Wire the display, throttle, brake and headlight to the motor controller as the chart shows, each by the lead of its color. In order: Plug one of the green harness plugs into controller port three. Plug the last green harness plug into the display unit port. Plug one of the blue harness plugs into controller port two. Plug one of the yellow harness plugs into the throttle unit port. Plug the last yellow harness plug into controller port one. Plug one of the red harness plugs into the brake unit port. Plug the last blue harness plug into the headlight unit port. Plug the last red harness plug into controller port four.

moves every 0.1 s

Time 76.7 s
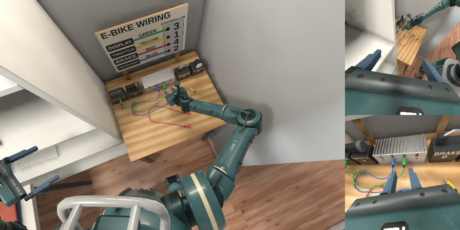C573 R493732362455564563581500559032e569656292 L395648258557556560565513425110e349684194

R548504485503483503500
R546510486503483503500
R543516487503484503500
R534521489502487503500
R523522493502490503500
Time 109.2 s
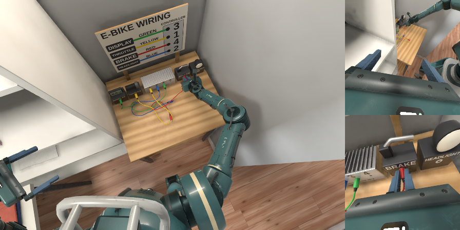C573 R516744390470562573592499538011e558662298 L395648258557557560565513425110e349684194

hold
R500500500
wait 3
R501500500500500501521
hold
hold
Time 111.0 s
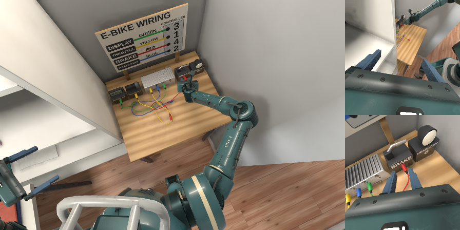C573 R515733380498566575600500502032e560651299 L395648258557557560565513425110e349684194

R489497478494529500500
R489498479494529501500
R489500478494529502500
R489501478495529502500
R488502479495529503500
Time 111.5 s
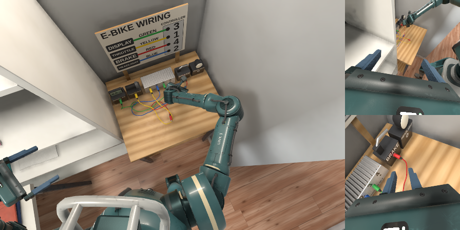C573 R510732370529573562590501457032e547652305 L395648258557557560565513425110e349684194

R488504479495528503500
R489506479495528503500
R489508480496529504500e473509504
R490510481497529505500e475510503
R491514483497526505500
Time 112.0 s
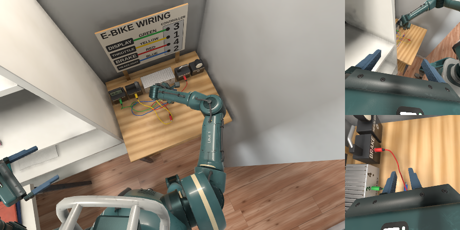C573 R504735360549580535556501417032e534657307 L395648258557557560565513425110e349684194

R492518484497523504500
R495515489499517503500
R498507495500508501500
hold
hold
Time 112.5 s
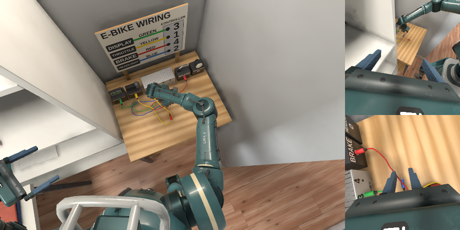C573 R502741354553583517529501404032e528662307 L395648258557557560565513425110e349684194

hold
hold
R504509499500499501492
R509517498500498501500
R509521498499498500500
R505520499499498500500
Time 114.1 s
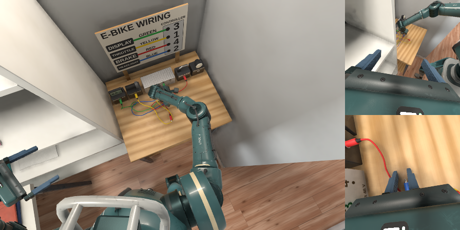C573 R503752359552583519533501406024e523669305 L395648258557557560565513425110e349684194

R493500497
R486500494
R484499492
R487499493e491497501
R492500496e495497500
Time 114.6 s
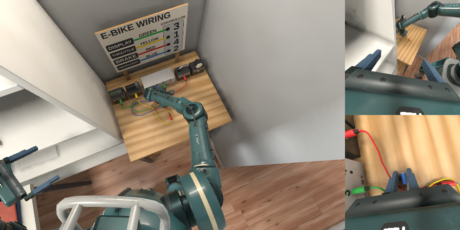C573 R496752356552583519533501406024e520669305 L395648258557557560565513425110e349684194

R497500499
hold
R500500500500500500476
hold
hold
hold
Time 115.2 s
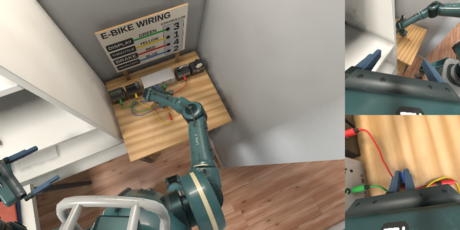C573 R496752356552583519533501406012e519669305 L395648258557557560565513425110e349684194

hold
hold
hold
hold
R511499499
R524499498
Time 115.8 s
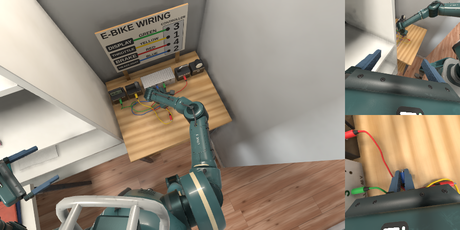C573 R499752355552583519533501406011e520669305 L395648258557557560565513425110e349684194

R538498499500501499500
R545498501500502498500
R550499504500502498500
R550500507501501498500e531493497
R544501508501501498500e523494497
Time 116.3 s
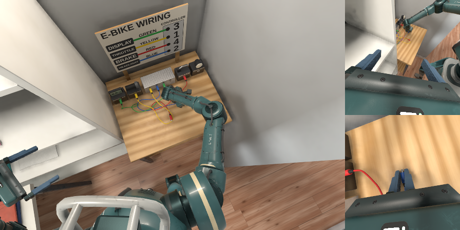C573 R523752357555582518531501405011e538666305 L395648258557557560565513425110e349684194

R535501509500501498500
R527501508
R520501506500501499500
R510501503
hold
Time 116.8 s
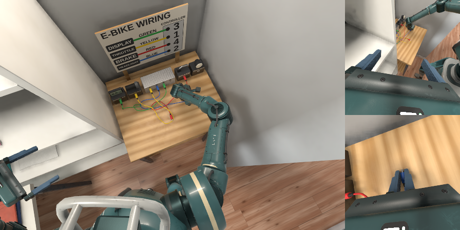C573 R533752360556581518530500405011e543665303 L395648258557557560565513425110e349684194

R501501500
hold
hold
hold
R501501500500500500515
hold
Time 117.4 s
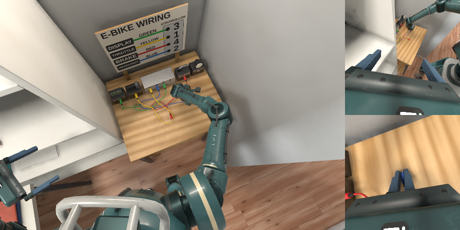C573 R534752360556581518530500404016e543665303 L395648258557557560565513425110e349684194

hold
hold
hold
hold
R500491500500501500500
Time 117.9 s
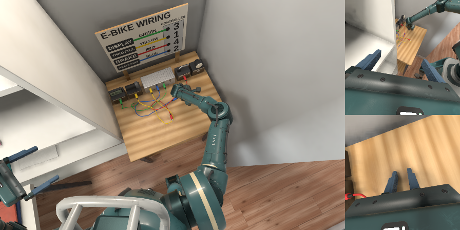C573 R534752360556581517530500404026e543665303 L395648258557557560565513425110e349684194

R499477500500504500500
R497467498501511500500
R492465495500520500500
R486470491500526500500
R480477487500528499500
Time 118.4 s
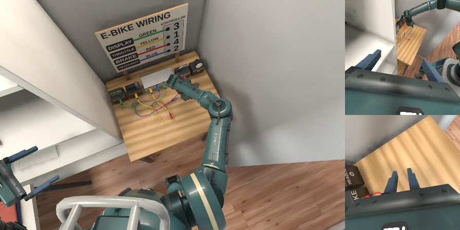C573 R531738357558581503504501400026e543660305 L395648258557557560565513425110e349684194

R476483483500528499500e477498506
R472489481500528500500e476500505
R471494480500529500500
R471498479499529500500
R471501479499529500500
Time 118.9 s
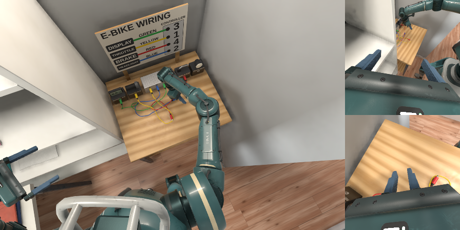C573 R516732348552581474453501411026e531662307 L395648258557557560565513425110e349684194

R470502480500528500500
R470504480500528500500
R471506480500528500500
R473510481500529500500
R474515482499529500500
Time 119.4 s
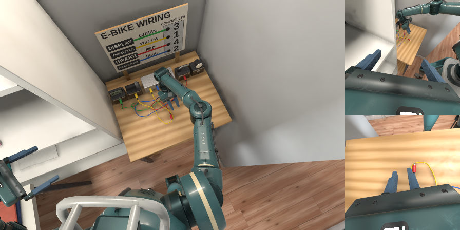C573 R500736337529582450413501451026e525667306 L395648258557557560565513425110e349684194

R477520484499527500500
R482524488500523500500e497512496
R489520492500516500500
R495511496
R499503500500502500500
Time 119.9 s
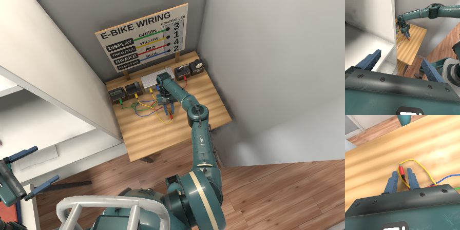C573 R493745332513581443402501478026e523673304 L395648258557557560565513425110e349684194

hold
hold
hold
R503497505500488500500
R507494509499476500500
R507493512499470500500
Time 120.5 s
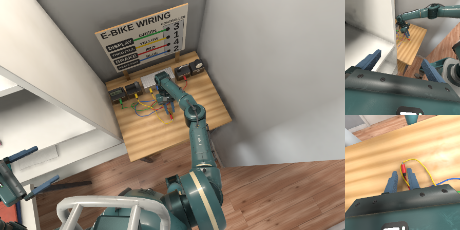C573 R494743334523581446407501463026e518672304 L395648258557557560565513425110e349684194

R508494512499470499500
R508495513499470499500
R508495514499470498500
R507496514499470498500
R506498514499470499500
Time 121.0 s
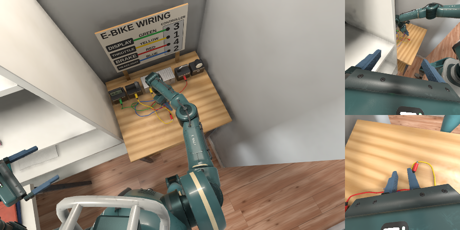C573 R498741341550579464440502420026e512670304 L395648258557557560565513425110e349684194

R506499514499470499500e503491504
R506499515499470498500
R506500515500470498500
R505501515500471499500
R505502515500471499500
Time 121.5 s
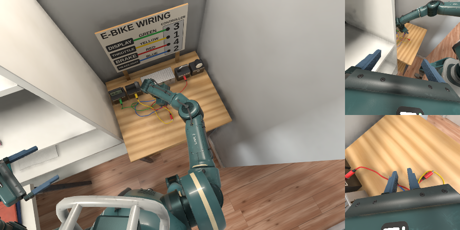C573 R501740348564576492486501401026e516666306 L395648258557557560565513425110e349684194

R504502515500471498500
R504503515500470498500
R504502514500472499500e515490504
R503501509500483499500
hold
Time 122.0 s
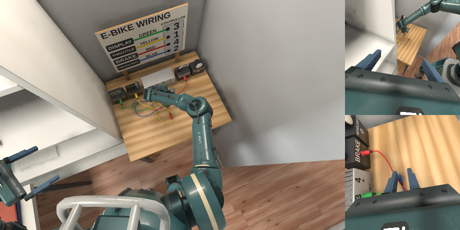C573 R504741356562574525538500407026e523661307 L395648258557557560565513425110e349684194

R499500500500499500500
hold
R500500500
hold
hold
R510506505501497500500
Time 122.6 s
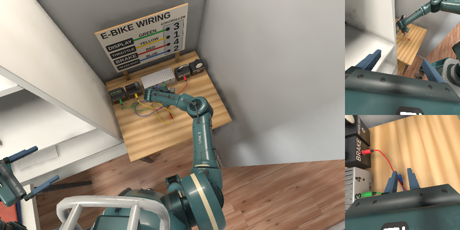C573 R503741356562574526538500408026e523661307 L395648258557557560565513425110e349684194

R519512509501495500500
R521517509500494500500
R515519507500494500500
R509518504
R503515503501498500500
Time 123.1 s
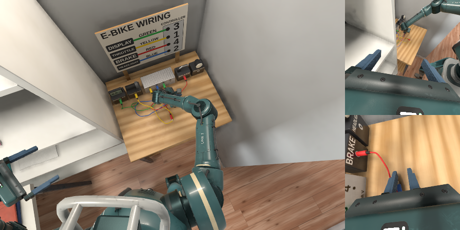C573 R512749359560574532547500412026e528665306 L395648258557557560565513425110e349684194

R497509505
R494504508
R493501510
R494500509
R497499506
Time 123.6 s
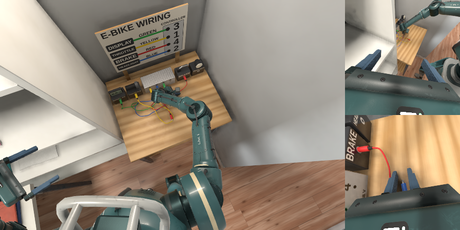C573 R509752363559574533547501412026e523668306 L395648258557557560565513425110e349684194

hold
hold
R500500500
R499500500
R494500497
R488500493499499500500
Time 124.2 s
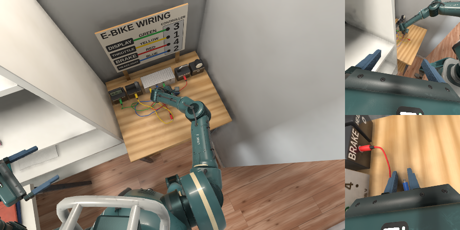C573 R508752364559574533547501412026e522668306 L395648258557557560565513425110e349684194

R485500491499498500500
R485500491500498500500
R486500492500498500500
R489500494
R494502496
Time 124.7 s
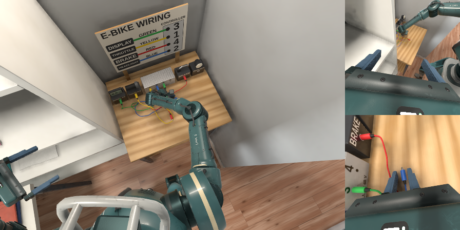C573 R501752360558574534550500413026e519668305 L395648258557557560565513425110e349684194

R498503498
hold
hold
R500501500500500500474
hold
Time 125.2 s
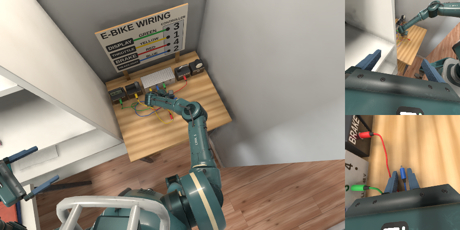C573 R500752359558574534550501413021e519669305 L395648258557557560565513425110e349684194

hold
hold
hold
hold
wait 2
R512498503e508494502
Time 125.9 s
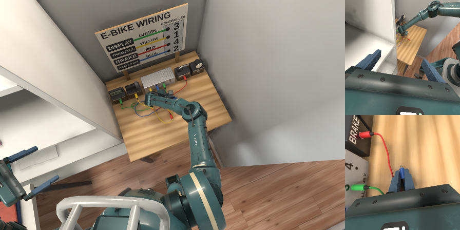C573 R500752359558574534550501413012e519669305 L395648258557557560565513425110e349684194

R522495506499498500500e517489504
R527493509497488498500
R524494508494478496500
R523494508493472494500
R522494509493471493500
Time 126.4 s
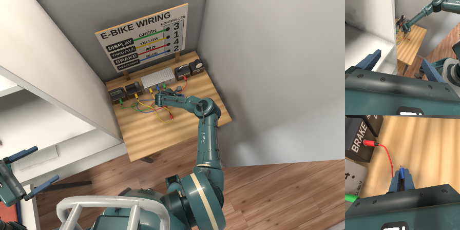C573 R512749363552574544571491430012e532662307 L395648258557557560565513425110e349684194

R522494510494471492500e534490496
R521494511495471491500e533493494
R521494512496471491500e535496491
R520493513497471491500e533495490
R520493514498471491500e534497487
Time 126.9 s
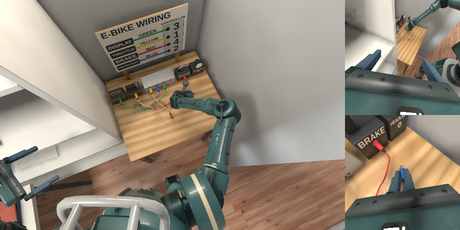C573 R523746368536571560593473477012e550658303 L395648258557557560565513425110e349684194

R519493515499471490500e532496486
R519494514500472490500e528496487
R516495512501474491500e526497486
R510497508501484495500e518499489
R504499503
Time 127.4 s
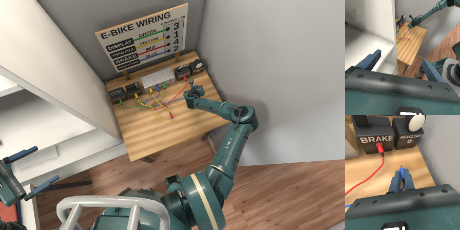C573 R532744374517568572589458519012e563657296 L395648258557557560565513425110e349684194

hold
R500499500500500500500
hold
R501500500
hold
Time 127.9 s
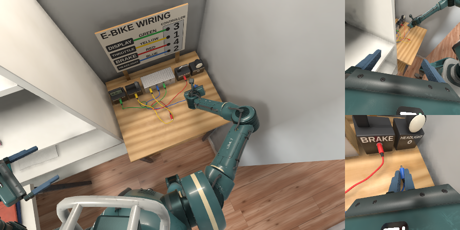C573 R532743374516568572589458520012e564657296 L395648258557557560565513425110e349684194

hold
hold
R506500508500498499500
R513501517500495498500
R518501525501493497500
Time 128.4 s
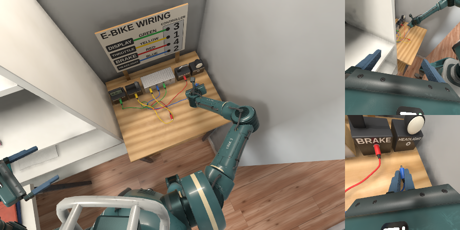C573 R534744376515567572588457521012e563657296 L395648258557557560565513425110e349684194

R519501528501492497500
R515501528501493497500
R509501526501494498500
R503500522501495498500
R500499517501496498500
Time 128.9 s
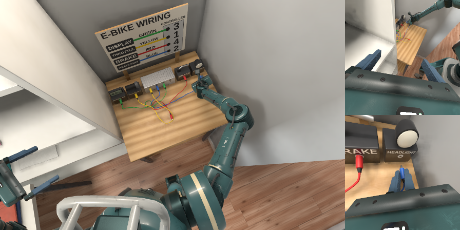C573 R541744391509566575582452532012e559659299 L395648258557557560565513425110e349684194

R499500509
hold
R501500500
hold
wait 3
R501500500
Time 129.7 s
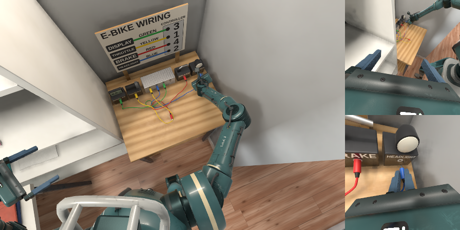C573 R541744394508565575581451533012e557659299 L395648258557557560565513425110e349684194

hold
hold
hold
hold
hold
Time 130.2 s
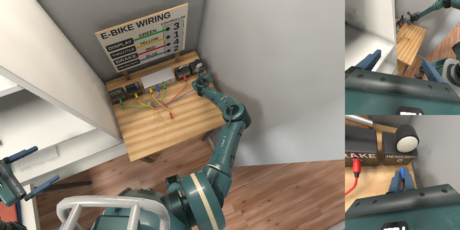C573 R541744394508565575581451533012e557659299 L395648258557557560565513425110e349684194

hold
hold
hold
hold
R499500502500499500500
R497500504
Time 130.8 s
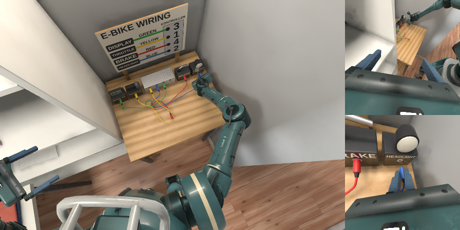C573 R541744394508565575581451533012e557659299 L395648258557557560565513425110e349684194

R496500505501499501500
R496500505
R498500505
R498499505
R498500505
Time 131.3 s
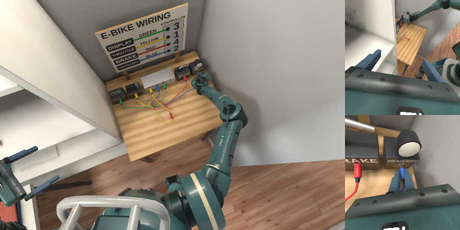C573 R539744397507565576581452534012e554660300 L395648258557557560565513425110e349684194

R498500506
R497500506
R497500506
R497500507500500500500
R496500508e493505502
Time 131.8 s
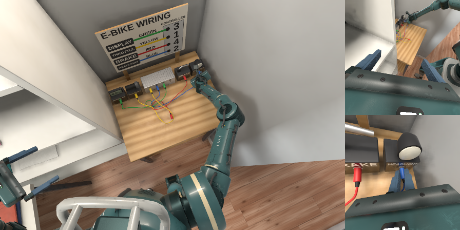C573 R539744398507565576581452533012e552661302 L395648257557556560565514425110e349684194

R496500510e493507501
R496500510e492506502
R500501501500500500500
hold
hold
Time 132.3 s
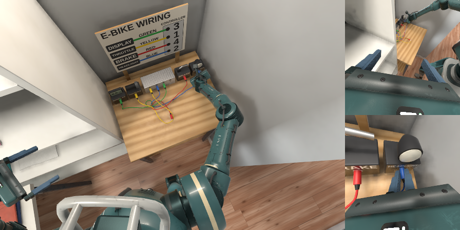C573 R538744399508565575581451533012e551662302 L395648258557557560565513425110e349684194

R499500501
hold
hold
R499500500501499500500
R500500499
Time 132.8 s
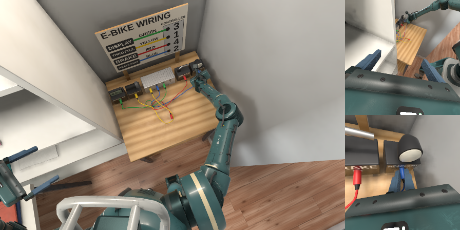C573 R538744399508565576581451533012e551662301 L395648258557557560565513425110e349684194

hold
hold
R500500499500500500518
hold
hold
